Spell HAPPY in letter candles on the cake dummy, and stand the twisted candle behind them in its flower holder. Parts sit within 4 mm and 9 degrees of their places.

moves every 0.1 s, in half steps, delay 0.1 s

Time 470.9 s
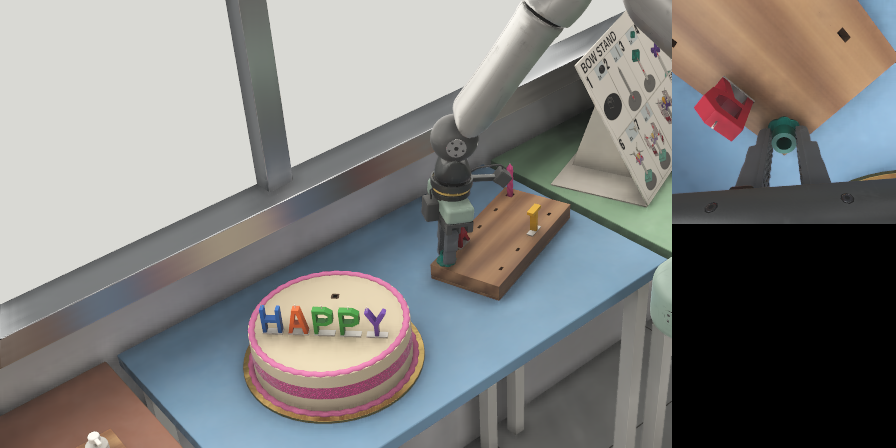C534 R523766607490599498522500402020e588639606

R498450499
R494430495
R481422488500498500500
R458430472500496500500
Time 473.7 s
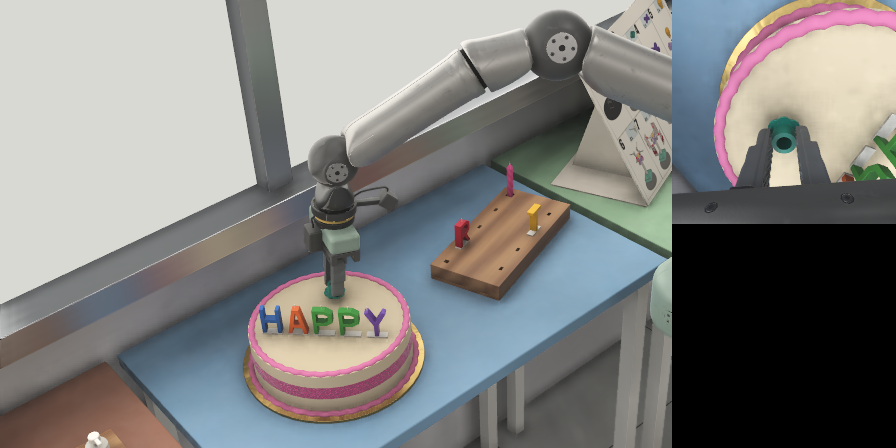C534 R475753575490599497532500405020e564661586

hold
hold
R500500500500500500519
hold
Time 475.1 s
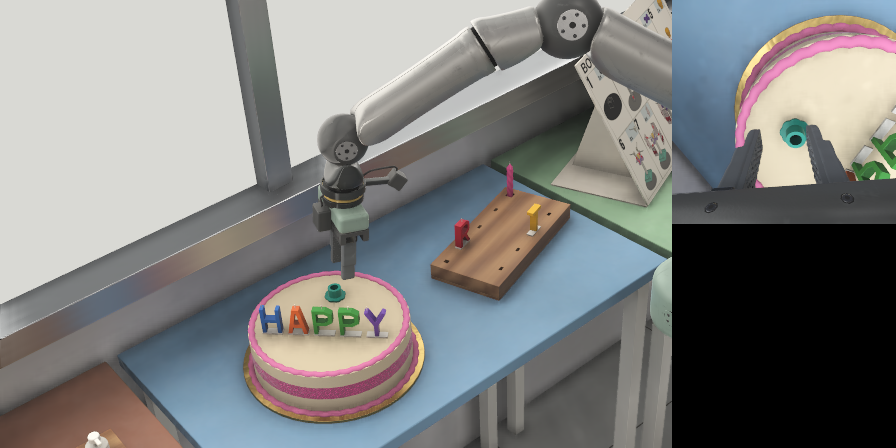C534 R481745581489599497531500405039e569654590

R574492575499510502500
R574496575499514502500
R575498573499514502500
R575500573499514502500
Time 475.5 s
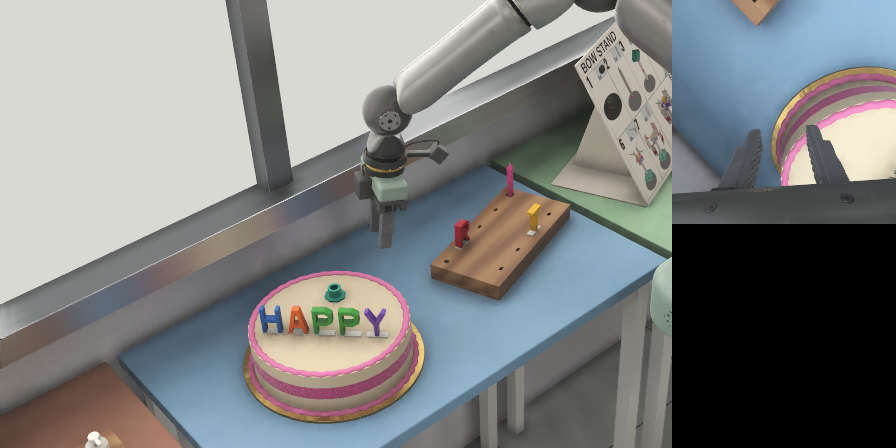C534 R498744597487599497523500403039e582641598

R575500573498514504500
R575500573498512504495
R574500575499512502500
R574500575501514503500
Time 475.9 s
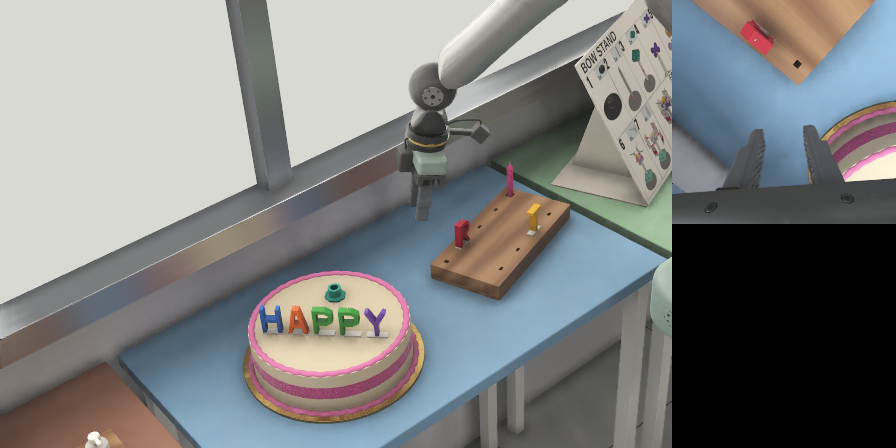C534 R514744613484599498513500401034e594633605

R575500573501514503500
R575500573499514502500
R574500575498514504500
R576500576500512504500
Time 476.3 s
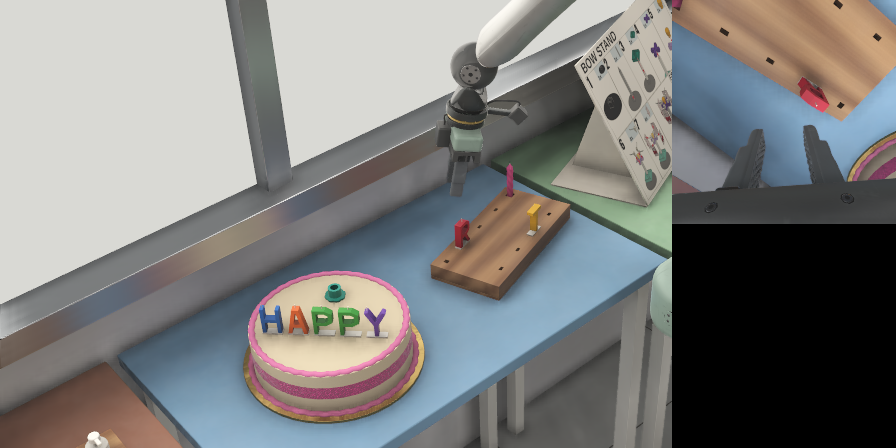C534 R531744630482598499502500400034e606628610

R577500574501510503500
R573504572500510500500
R570508568500506500500
R564510563500502500500
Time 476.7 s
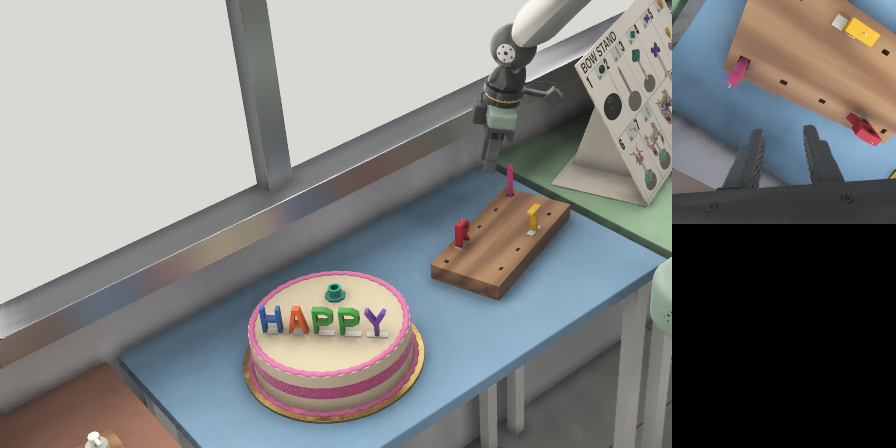C534 R548744647480598501494500400034e617625615

R547512545
R526514525
R511510510
hold
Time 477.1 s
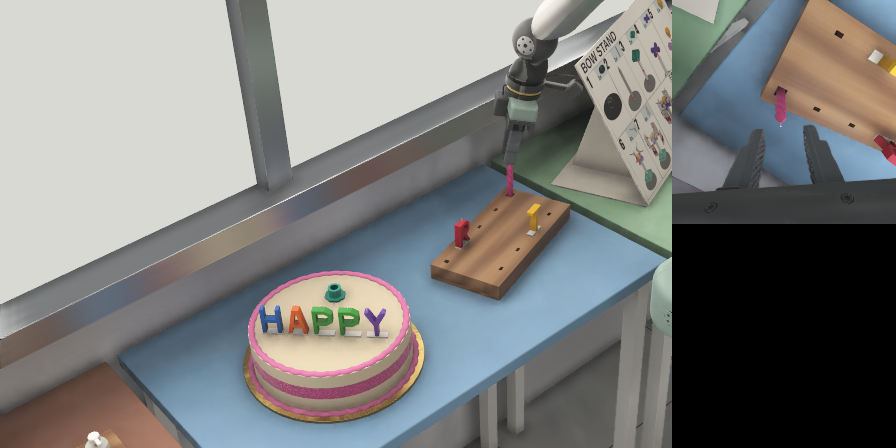C534 R557747655479598501494500400034e623626620

hold
hold
R499520502
R499540502
R500546500
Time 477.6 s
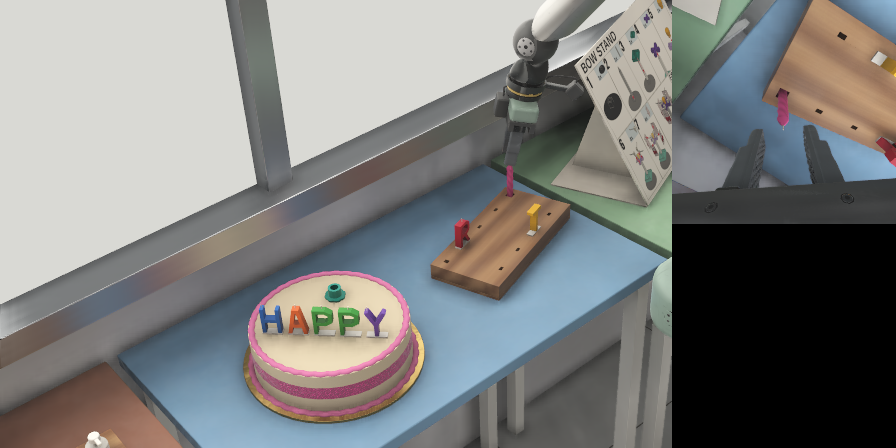C534 R557749655480598501494500400034e623627621

R499542497
R500532500
R500518500
hold
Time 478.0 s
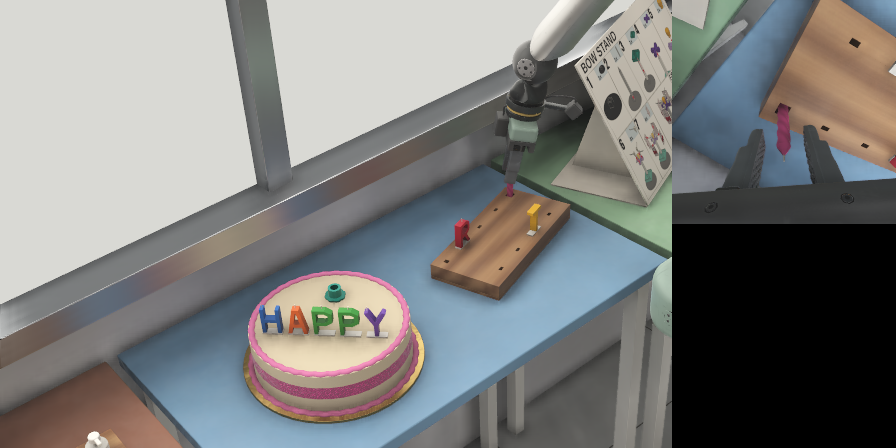C534 R557758655480598501494500400034e619632625

R500502500
R500500500500500500474
R500500500
hold
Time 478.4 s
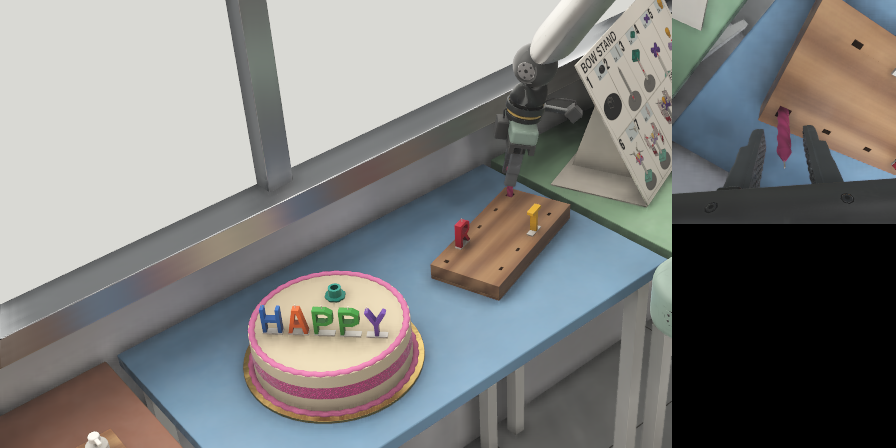C534 R557759655480598501494500400019e619632625

hold
hold
hold
R500476500
R498452499
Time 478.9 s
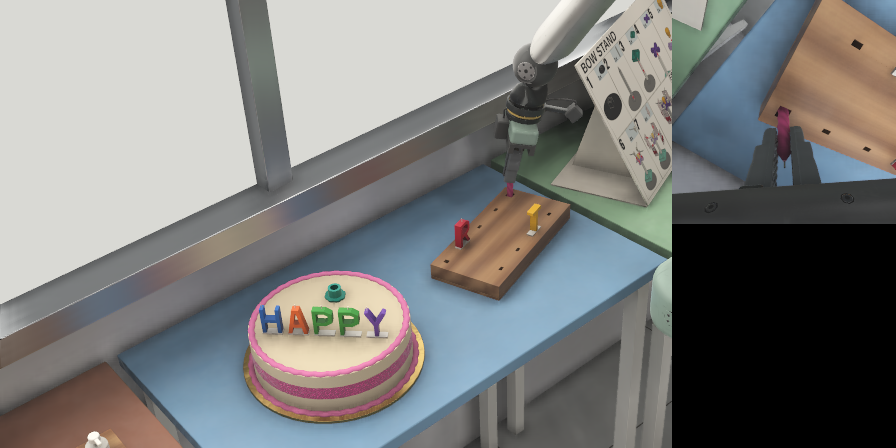C534 R557758655480598501494500400011e619632625

R494440495
R486440488
R466446466
R444456444
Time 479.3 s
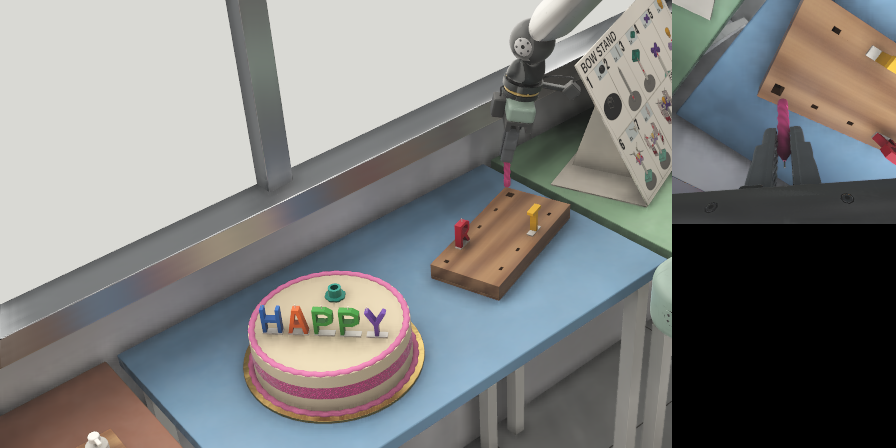C534 R554745653480598501494500400011e622626619

R430468434
R430476432
R428482431
R426486430
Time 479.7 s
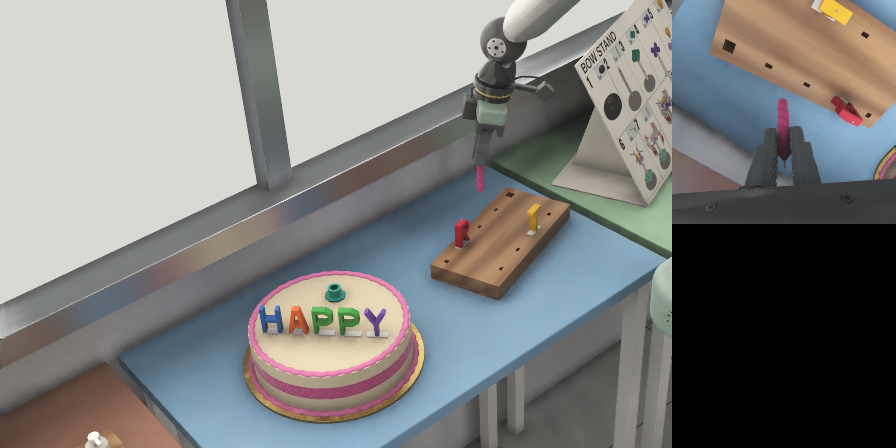C534 R539738638480598501494500400011e616623611

R429488429500498500500
R428486431
R428486431
R429488429
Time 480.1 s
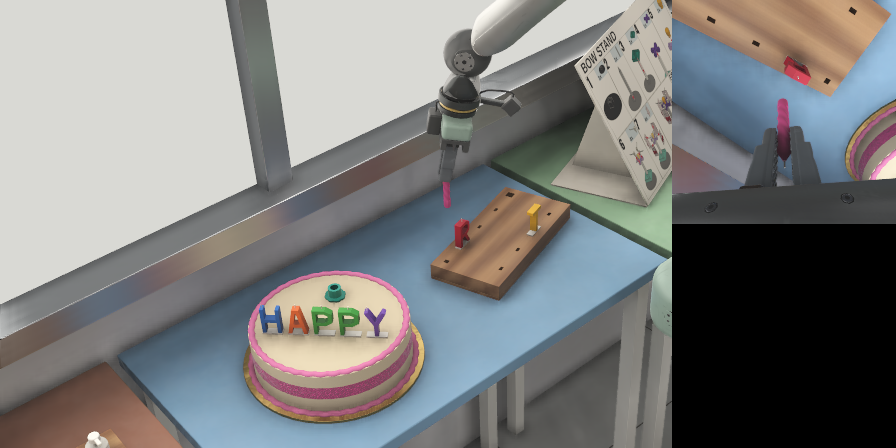C534 R523735622480598501495500400011e607625605

R429488429501498503500
R426488430e458520481
R428488431
R428488431
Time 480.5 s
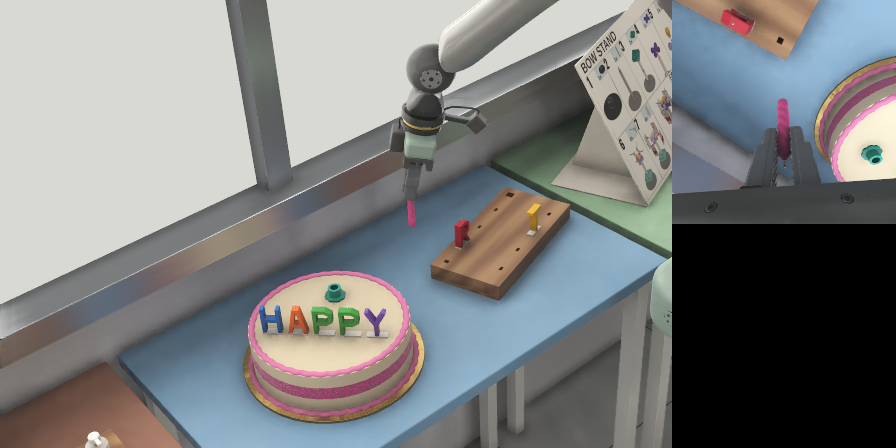C534 R507733607479598501495500400011e597628599

R427486428500498500500
R428488431
R428490431
R429492429
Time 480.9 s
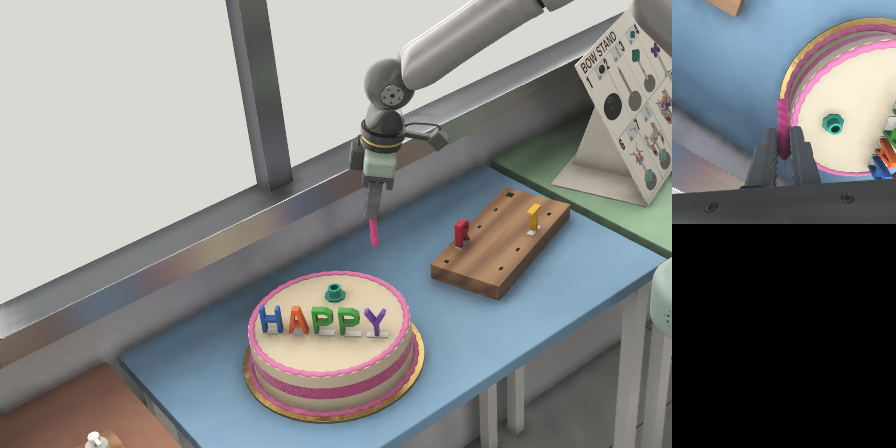C534 R490730591480598501496500400011e586634593

R431496433
R438500441
R458508460
R479514480
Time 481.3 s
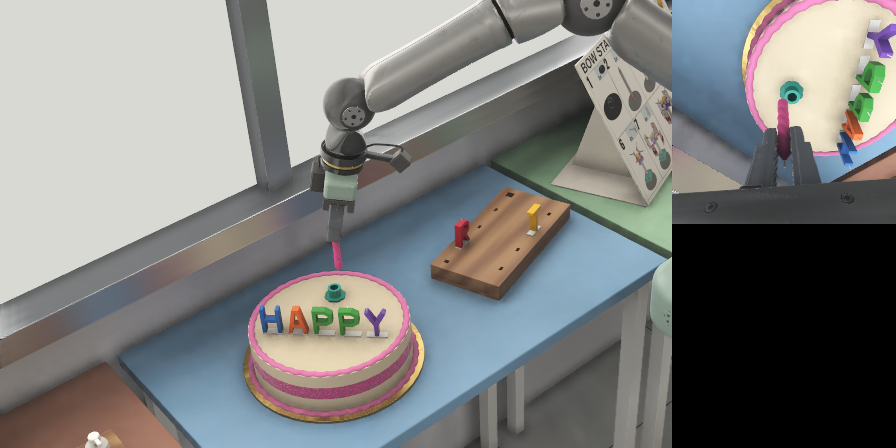C534 R476729577480598501496500400011e575644585

R494510495
hold
R500500500
hold
hold
